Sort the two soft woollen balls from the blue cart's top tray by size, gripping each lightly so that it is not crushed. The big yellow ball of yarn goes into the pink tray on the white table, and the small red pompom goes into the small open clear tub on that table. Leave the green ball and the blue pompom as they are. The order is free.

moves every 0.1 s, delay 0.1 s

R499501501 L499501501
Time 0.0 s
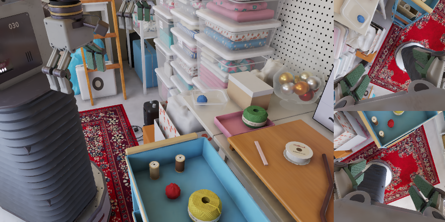C534 R449570385500600500458501409112e368530328 L471565485500600500458500409112e425517575

R495500498 L501505502496500498500
R491500490 L504511501490500495500
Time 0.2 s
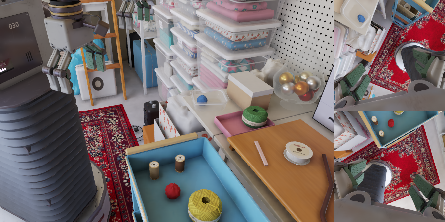C534 R449570386500600500458500409112e368530328 L471565486500600500458500409112e425517575

R484500480 L507516500486500493500
R478501472 L508517500484500492500
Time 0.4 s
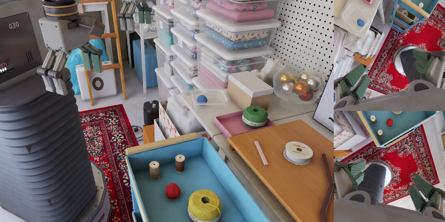C534 R445570381500600500458500409112e363531325 L473569486506599488458492410112e425527582

R475501470 L507516500485500493500e495542524
R476501473 L506515501487500493500e495541519
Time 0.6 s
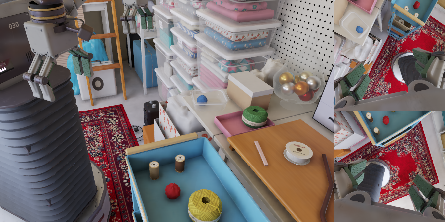C534 R440570374501600500458501409112e357534321 L475573485511596476457483411112e424537587

R479500477 L505514501488499494500e498547516
R485500484 L504511501491499496500e504548510
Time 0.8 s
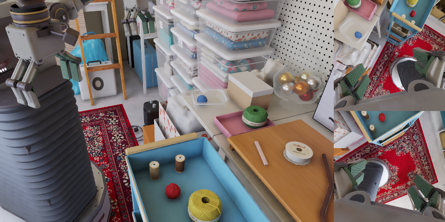C534 R436570369501600501458501409112e351536319 L476575485516593467457477413112e424549591

R491501491 L502508502494500497500e506543504
R493501494 L501508500495500497500e506539500
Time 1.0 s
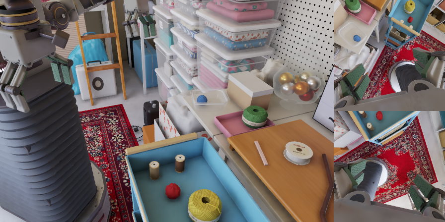C534 R434569367501600501458501409112e349536318 L477577485518592464456474414112e425555592

R494501493 L501507499495501497500e509542495
R494500493 L502507500495500497500e509548492
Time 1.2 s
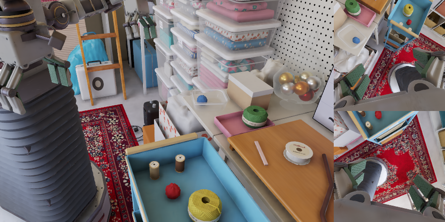C534 R433569365501600500458501409112e347536317 L477578485520589459455471415112e427570591

R494501494 L502509499494500497500e508552487
R494500494 L504511497492500496500e502553486
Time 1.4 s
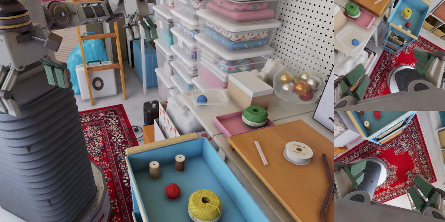C534 R432570363500600500458501409112e346538317 L478580484522587455454468417112e429583588

R493500494 L505513495490500495500
R494501496 L507516493488500494500
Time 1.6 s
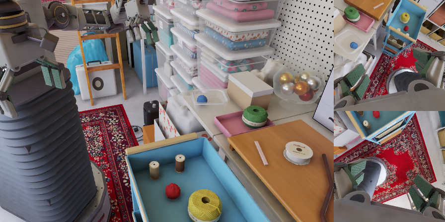C534 R430570362501600500458501409112e344538316 L479582483525582448453464420112e428596585

L509518489487499493500
L510519483489499493500
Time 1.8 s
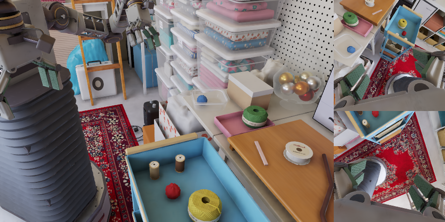C534 R430570361501600500458501409112e343538316 L482586481529575441451458423112e424606582

L511518475496500494500
R499501500 L511517471503500495500
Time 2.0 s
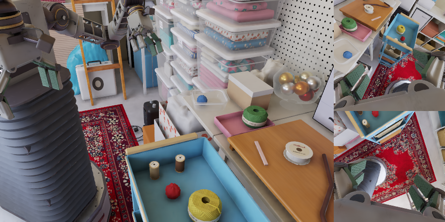C534 R430570362500600500458500409112e343538316 L484590475532571438449457425112e423609581

L510515471504500496500
L508513473503500497500e525483491
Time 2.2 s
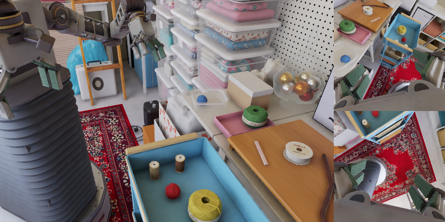C534 R430570361500600500458500409112e343538316 L487593469534572440448462424112e428603581

L508511474503500497500e525503480
L508511472502500497500e525516468
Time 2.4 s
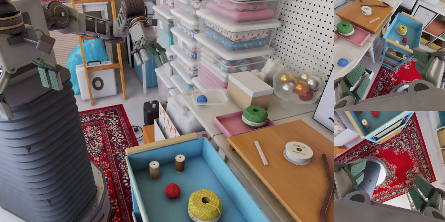C534 R430570361500600500458500409112e343538316 L489596463536573442447464423112e433603577

L510514467502500498500e526518463
L511516462503500497500e527514460
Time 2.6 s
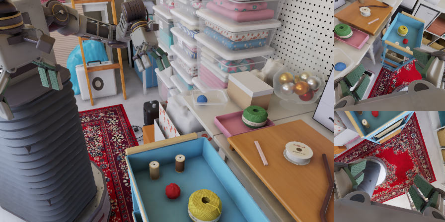C534 R430570361500600500458500409112e343538316 L491598456537574443447466422112e439608570

L512517457504499496500e527513455
L513518454504499496500
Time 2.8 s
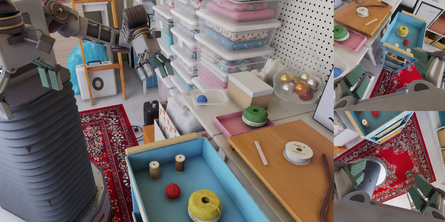C534 R430570361500600500458500409112e343538316 L494602446539574445446470421112e444611560

L514519453504500496500
L514519453504500496500
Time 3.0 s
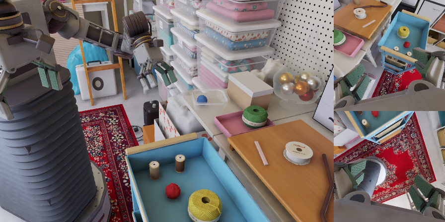C534 R430570361500600500458500409112e343538316 L497606435541575448445474420112e449613550

L514519453504500496500
L514520453504500495500
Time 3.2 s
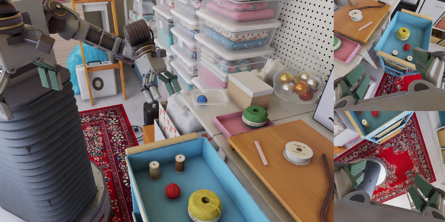C534 R430570361500600500458500409112e343538316 L500610425543576450445478420112e452615539

L515520453504500495500
L515519453504500496500
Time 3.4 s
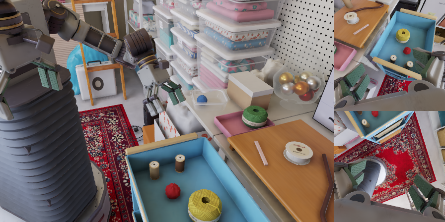C534 R430570361500600500458500409112e343538316 L504614414545576453444483419112e455616529

L515519453504500496500
L515519454504499496500
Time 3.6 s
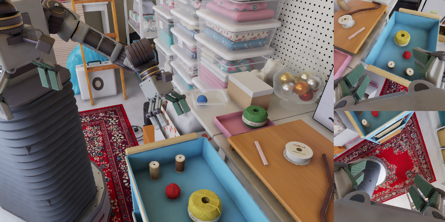C534 R430570361500600500458500409112e343538316 L507618403547576455443487419112e456615519

L515520454504499495500
L515520455505500495500
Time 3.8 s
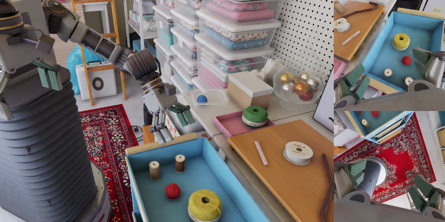C534 R430570361500600500458500409112e343538316 L510622393550576458443492418112e457614508

L515519458505500495500
L515518461503500496500
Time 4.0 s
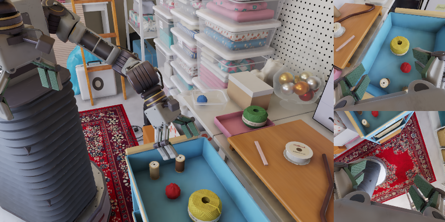C534 R430570361500600500458500409112e343538316 L514626383552576462443497418112e456612498

L514519465501500497500
L514521468
